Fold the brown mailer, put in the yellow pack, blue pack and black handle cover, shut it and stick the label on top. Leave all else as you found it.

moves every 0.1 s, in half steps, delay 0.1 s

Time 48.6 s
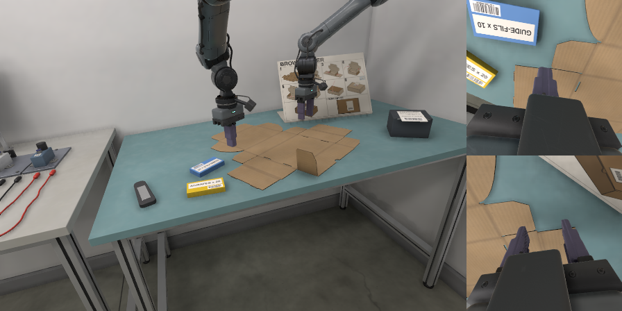C525 R568592521500600500573500568046e626477509 L488588445501600500572500569000e493474383

R503502499500500500461
R497500501
hold
hold
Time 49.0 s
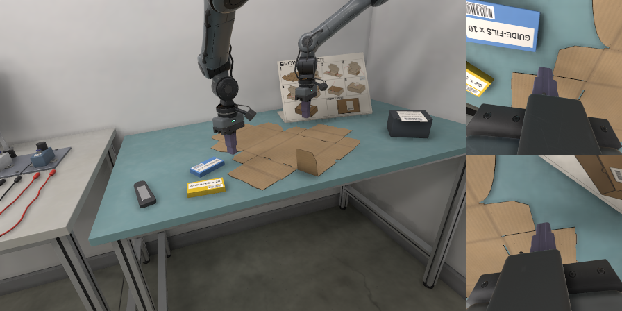C525 R568592521500600500573500568000e627477509 L488592444500600500572500569000e496477386

hold
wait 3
L502500501
L501500503
hold
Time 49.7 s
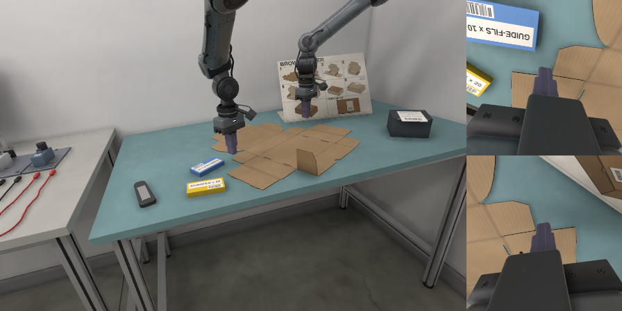C525 R568592521500600500573500568000e627477509 L488592444500600500572500569000e496477386

hold
hold
R498530499 L499530497
R498558499 L497558496
R502552496 L501552494
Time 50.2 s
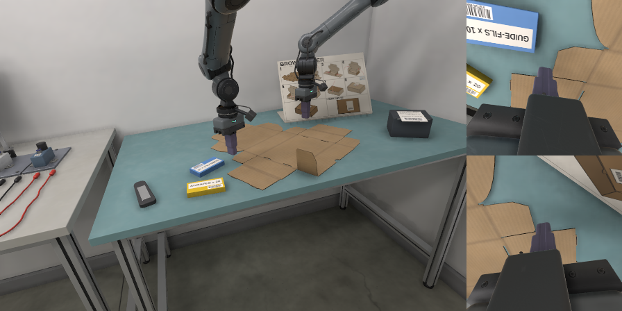C525 R568594521500600500573500568000e625479508 L488595445500600500572500569000e498479388

R501530503 L499530497
R496516503 L498516504
R493510496 L504512506
R491506491 L508506506
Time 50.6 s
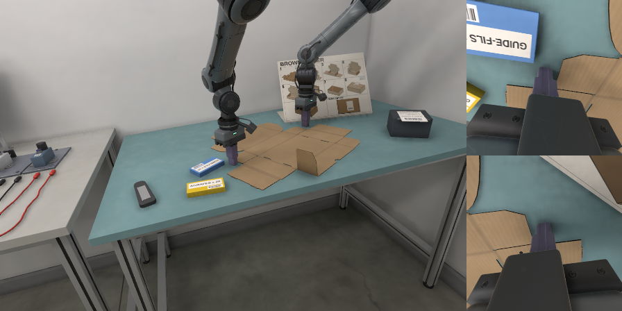C525 R568602521500600500573500568000e620483502 L488603444500600500572500569000e504483392

R490502488 L514504512
R490500488 L517504515
R496500494 L517504515
R500502500 L513504511501500498500
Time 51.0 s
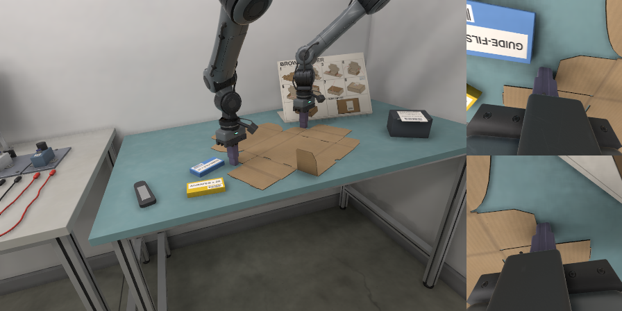C525 R566603518500600500573500569000e618483500 L488603445500600499572501569000e505483394

R500498500 L510504507
R500492500 L510496507
R502482501 L510486507
R496472498 L508474506e477482488
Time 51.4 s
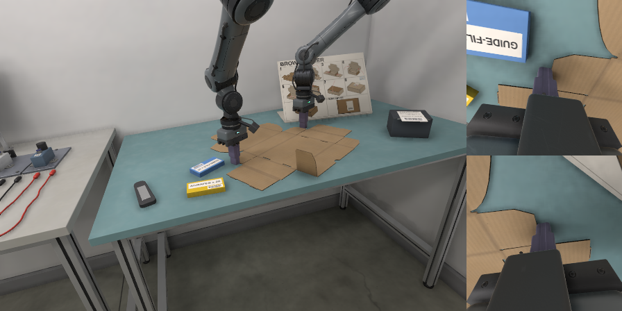C525 R566603518500600500573500568000e618483501 L490603446500600499572500569000e505483394

R488466492 L505464507
R484462488 L512460512
R481460484 L518460518
R476460477e499482515 L526460524
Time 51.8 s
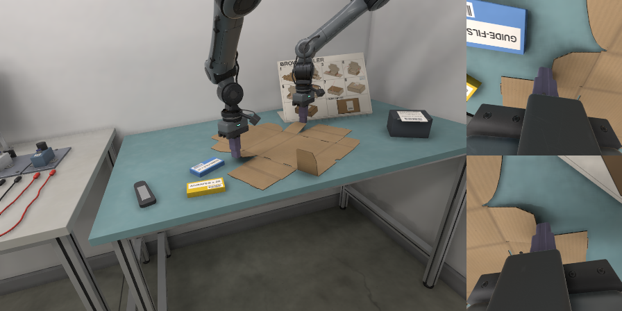C525 R565596517500600501573499568000e622480505 L491596447500600499572501569000e500479391

R470462470 L531462531
R461468463 L540468540
R455476455 L548474546
R452488452495498506500 L554488549505500494500
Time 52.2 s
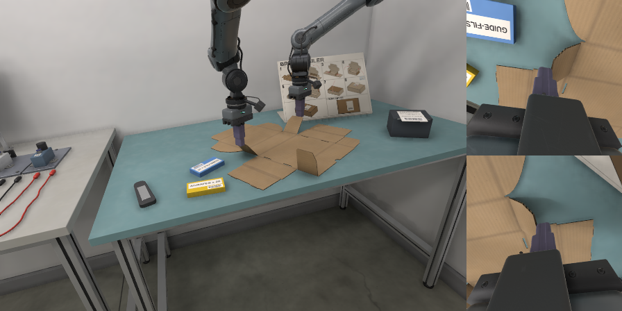C525 R559587512500600501573499568000e621477507 L496587453500600499572501569000e498477392

R453500455491500509500 L549500545509500491500
R457516456488500512500 L544516542512500490500
R459530462487500513500 L538532537512500488500
R469546469489500513500 L532546529511500487500
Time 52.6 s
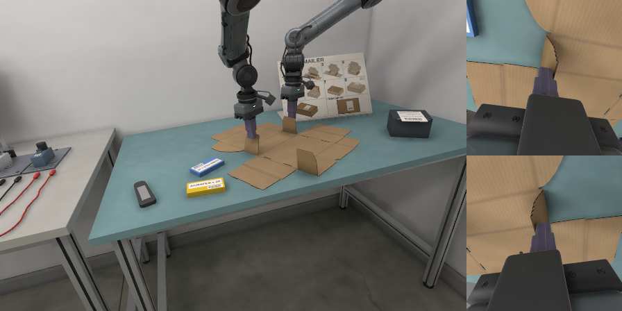C525 R548587502494600495573508568000e616479503 L507587463505600505572493569000e503479397

R475554474493500510500 L526554524510500489500
R486554484495500506500 L517554515
R492542494 L508542506
R500496500503500499500 L502496501499500502500
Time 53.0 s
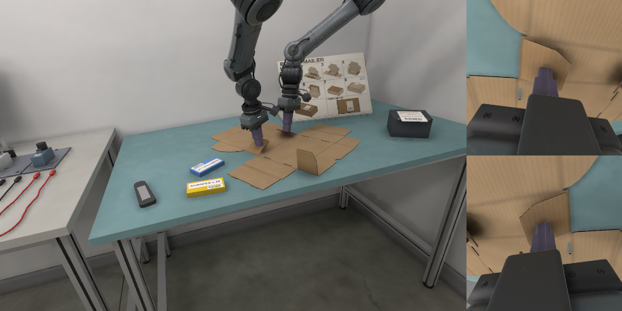C525 R543598496487598488572517568000e610484494 L513598468513599511571483568000e512484402

R503448504504500496500e525478544 L496448496496500504500e453476477
R505424509507500495500e527468554 L490424497495500506500e444466474
R506424510507500495500 L491422496495500506500e453468479
R516428512506500492500 L487428485493500505500
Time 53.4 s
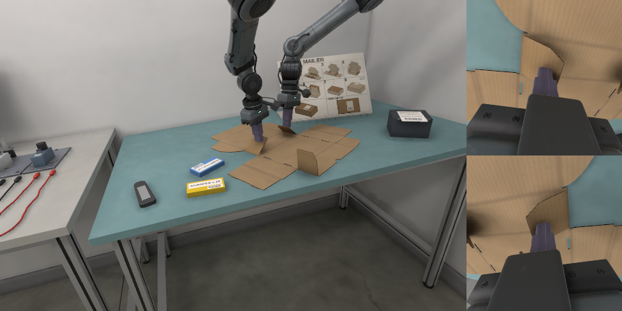C525 R543590497490599491572514568000e613481499 L512591468510599509572487569000e506480400

R521436517506500492500 L480436481492500507500
R513460515503500495500 L484460488
hold
hold
